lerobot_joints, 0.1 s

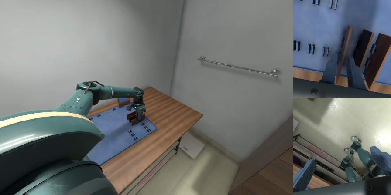R joints -19 130 36 113 -51 85 90, 370 -278 420, -1 -1 -100, -76 -65 1, 110. L joints 72 57 -97 62 -88 66 -8, 501 471 62, 0 0 -100, 23 97 0, 20. Torso joints 456. Base. Head 40 34. Camera 97 57 623, 63 53 -56, 64 -77 0
{"right_j1.pos": -19.0, "right_j2.pos": 129.9, "right_j3.pos": 35.8, "right_j4.pos": 113.1, "right_j5.pos": -51.5, "right_j6.pos": 85.4, "right_j7.pos": 90.3, "right_grip.pos": 100, "left_j1.pos": 72.1, "left_j2.pos": 56.8, "left_j3.pos": -97.0, "left_j4.pos": 62.1, "left_j5.pos": -88.4, "left_j6.pos": 66.2, "left_j7.pos": -7.9, "left_grip.pos": 18, "t1.pos": 456.2, "forward.pos": 0.0, "left.pos": 0.0, "turn_left.pos": 0.0, "pan.pos": 40.0, "tilt.pos": 34.0}

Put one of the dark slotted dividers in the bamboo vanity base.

{"right_j1.pos": -19.0, "right_j2.pos": 129.9, "right_j3.pos": 35.8, "right_j4.pos": 113.1, "right_j5.pos": -51.5, "right_j6.pos": 85.4, "right_j7.pos": 90.3, "right_grip.pos": 100, "left_j1.pos": 70.7, "left_j2.pos": 55.9, "left_j3.pos": -97.0, "left_j4.pos": 60.6, "left_j5.pos": -88.2, "left_j6.pos": 64.9, "left_j7.pos": -8.5, "left_grip.pos": 18, "t1.pos": 456.2, "forward.pos": -0.1, "left.pos": 0.0, "turn_left.pos": 0.0, "pan.pos": 40.1, "tilt.pos": 34.0}
